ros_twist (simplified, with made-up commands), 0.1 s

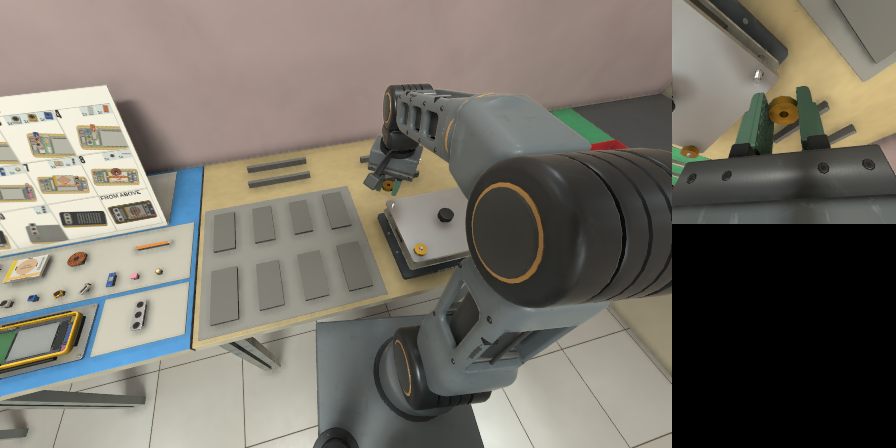R 423 11 117, 0 1 -100, 45 89 1, 26. Base. Head -4 54. Camera 13 161 548, 58 -4 -81, -7 -100 0

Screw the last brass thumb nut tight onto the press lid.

twist: {linear: {x: -0.069, y: -0.041, z: -0.006}, angular: {x: 0.01, y: -0.01, z: 0.45}}
gripper: {position: 0.020}
cmd_vel: {linear: {x: 0.000, y: 0.000}, angular: {z: 0.00}}
head: {pan: 0.00, tilt: 0.00}
